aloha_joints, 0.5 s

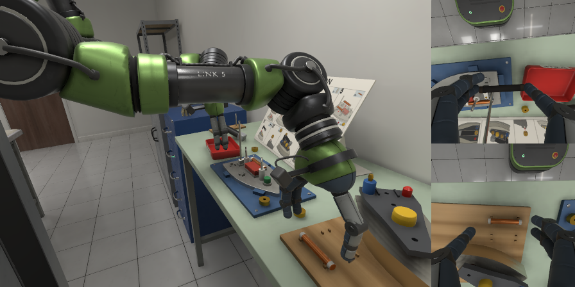R joints 5 3 81 -39 -79 -93, 481 -323 72, 0 2 -100, -7 100 2, 95, tips 0 -57 146, 12 55 147, -12 55 147. L joints -29 6 82 -41 -99 -73, 471 91 102, 6 3 -100, 19 98 4, 70, tips 0 44 145, 12 -40 146, -12 -48 147. Torso joints 820. Base. Camera 235 -558 344, 31 89 -35, 93 -35 -8
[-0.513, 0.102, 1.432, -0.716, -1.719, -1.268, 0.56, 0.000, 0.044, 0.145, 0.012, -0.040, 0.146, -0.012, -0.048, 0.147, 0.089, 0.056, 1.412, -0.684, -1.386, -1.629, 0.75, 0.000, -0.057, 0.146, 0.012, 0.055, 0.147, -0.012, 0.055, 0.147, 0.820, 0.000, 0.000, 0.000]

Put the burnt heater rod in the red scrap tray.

[-0.178, 0.145, 1.382, -0.710, -1.474, -1.595, 0.44, 0.000, 0.036, 0.144, 0.012, -0.039, 0.146, -0.012, -0.038, 0.147, 0.089, 0.055, 1.412, -0.685, -1.386, -1.629, 0.75, 0.000, -0.057, 0.145, 0.012, 0.054, 0.147, -0.012, 0.056, 0.147, 0.820, 0.000, 0.000, 0.000]
